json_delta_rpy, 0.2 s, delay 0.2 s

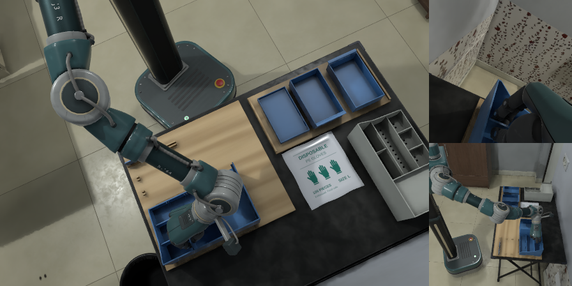R 592 -430 102, 13 -15 -98, -48 -88 7, 0, tips 15 40 124, 24 53 126, 6 54 125, -10 42 56, -22 42 51. Base. Camera 722 -353 1004, -27 15 -95, 73 67 -10

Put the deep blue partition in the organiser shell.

{"arm": {"position": {"x": -0.6, "y": 0.6, "z": -13.6}, "rotation": {"roll": -0.6, "pitch": -0.2, "yaw": 0.0}, "thumb": {"thumb_x": 1.4, "thumb_y": -0.1, "thumb_z": 0.5}, "index": {"index_x": -0.4, "index_y": 1.0, "index_z": 0.2}, "middle": {"middle_x": -0.4, "middle_y": -1.2, "middle_z": -1.2}}}
